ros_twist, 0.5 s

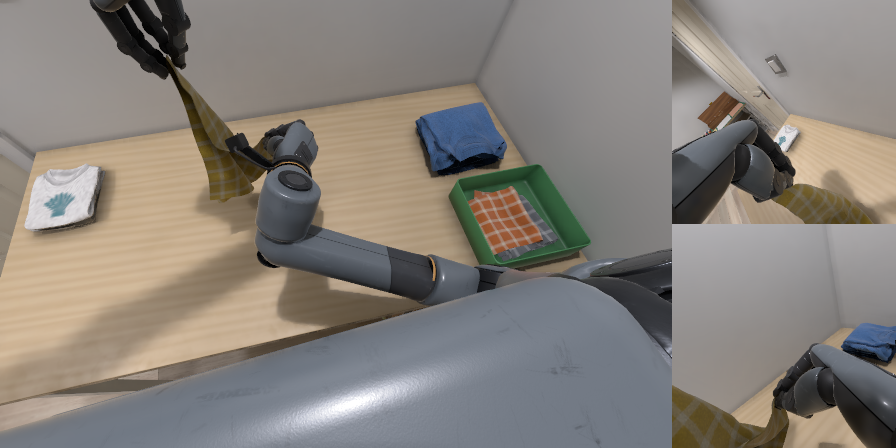R 525 -5 235, 69 45 -56, 56 -83 2, 0, tips 16 43 124, 24 52 125, 6 50 125, -13 47 121. L 546 93 404, 0 0 -100, -49 -87 0, 0, tips 15 -40 123, 23 -47 124, 6 -52 126, -13 -48 121. Base. Camera 111 -17 666, 44 -12 -89, -26 -96 0

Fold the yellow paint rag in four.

right_twist: {linear: {x: -0.005, y: -0.036, z: 0.031}, angular: {x: -0.13, y: 0.18, z: 0.24}}
right_gripper: {position: 0.000}
right_thumb: {thumb_x: 0.000, thumb_y: 0.000, thumb_z: 0.000}
right_index: {index_x: 0.000, index_y: 0.000, index_z: 0.000}
right_middle: {middle_x: 0.000, middle_y: 0.000, middle_z: 0.000}
right_ring: {ring_x: 0.000, ring_y: 0.000, ring_z: 0.000}
left_twist: {linear: {x: -0.011, y: -0.002, z: -0.019}, angular: {x: -0.03, y: 0.02, z: -0.23}}
left_gripper: {position: 0.000}
left_thumb: {thumb_x: 0.000, thumb_y: 0.000, thumb_z: 0.000}
left_index: {index_x: 0.000, index_y: 0.000, index_z: 0.000}
left_middle: {middle_x: 0.000, middle_y: 0.000, middle_z: 0.000}
left_ring: {ring_x: 0.000, ring_y: 0.000, ring_z: 0.000}
cmd_vel: {linear: {x: 0.000, y: 0.000}, angular: {z: 0.000}}
